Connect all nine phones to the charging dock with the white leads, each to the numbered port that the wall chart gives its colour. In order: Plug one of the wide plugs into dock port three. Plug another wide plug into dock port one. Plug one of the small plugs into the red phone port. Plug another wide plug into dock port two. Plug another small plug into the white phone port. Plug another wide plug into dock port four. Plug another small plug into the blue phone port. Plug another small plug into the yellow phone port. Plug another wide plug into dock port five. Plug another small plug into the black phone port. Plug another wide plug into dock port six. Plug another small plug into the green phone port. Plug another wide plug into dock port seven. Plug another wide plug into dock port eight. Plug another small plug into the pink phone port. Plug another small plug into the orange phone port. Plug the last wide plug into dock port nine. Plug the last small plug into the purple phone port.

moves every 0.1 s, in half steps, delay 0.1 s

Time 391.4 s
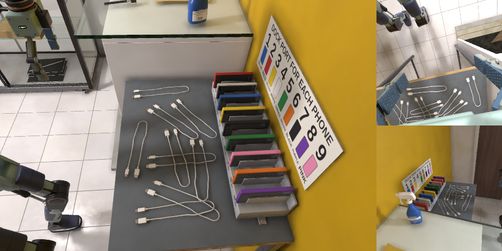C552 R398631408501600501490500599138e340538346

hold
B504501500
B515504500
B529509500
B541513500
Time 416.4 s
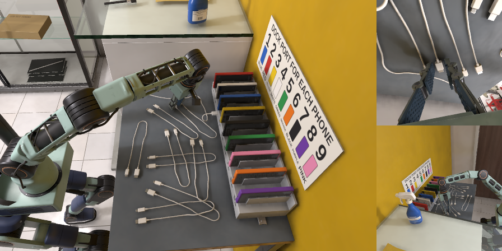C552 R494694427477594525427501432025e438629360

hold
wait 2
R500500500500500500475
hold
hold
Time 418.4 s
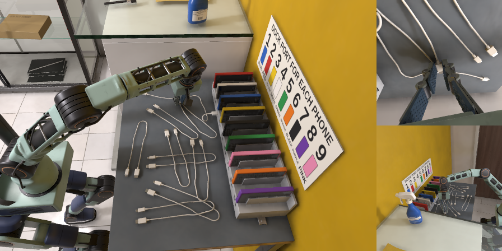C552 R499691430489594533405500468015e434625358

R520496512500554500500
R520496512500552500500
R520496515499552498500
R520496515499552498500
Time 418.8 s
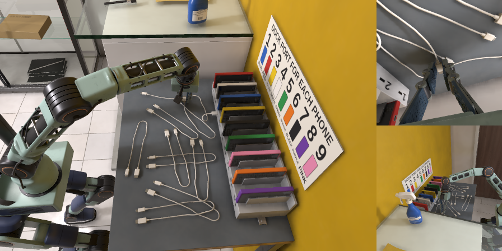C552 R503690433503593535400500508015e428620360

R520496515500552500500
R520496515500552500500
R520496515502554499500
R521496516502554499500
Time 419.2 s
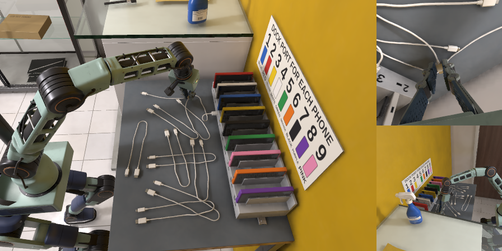C552 R508689436516594531411500546015e424617365

R521496516500552500500
R521498516499554498500
R520498515499554498500
R521494516500554500500
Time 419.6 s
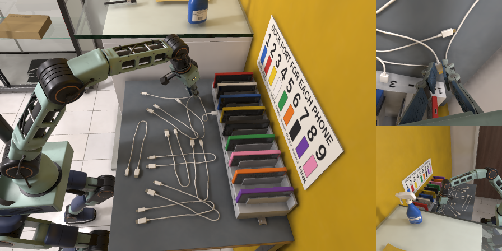C552 R512689439526593524433499574015e422617373

R522498518500552500500
R522498518499550498500
R522498518499546498500
R524500517502534499500
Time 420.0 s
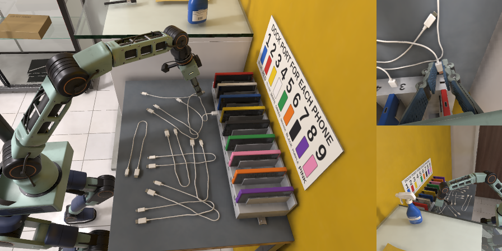C552 R517688444534593510473500596015e423621384

R526502513502522499500
R521502506500512500500
R515502503
hold
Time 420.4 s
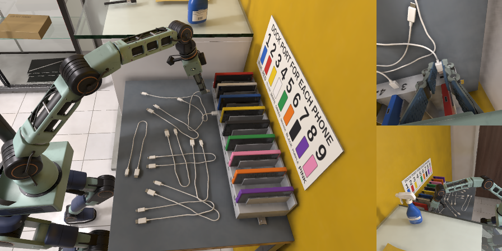C552 R522688446535593504492499600015e427628391

hold
hold
R507498499
R513498500
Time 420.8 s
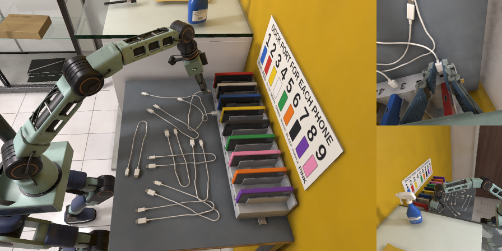C552 R523688446536593504492499600015e428629391

R518502501
R522502502
R524500501
R525500503
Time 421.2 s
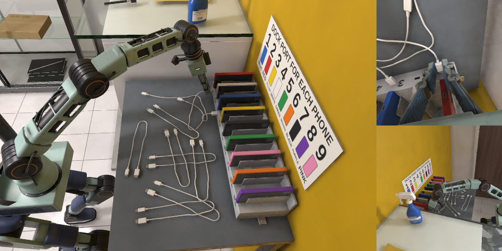C552 R526688446535594503492500600015e432634393

hold
hold
R506502501
R499502498
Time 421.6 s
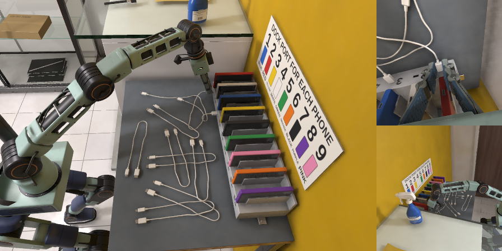C552 R528688446534594503492500600015e434637394

hold
hold
hold
R499500498500500500510
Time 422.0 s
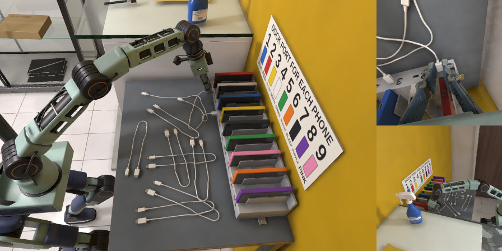C552 R528688446536593504492499600015e432634393

R499500498500500500507
R500500500
hold
hold
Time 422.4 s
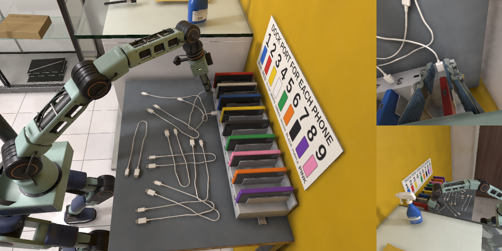C552 R528688446536593504492499600022e432634393

hold
R496490501
R492480499
R483470498498492501500
R475470494498480504500
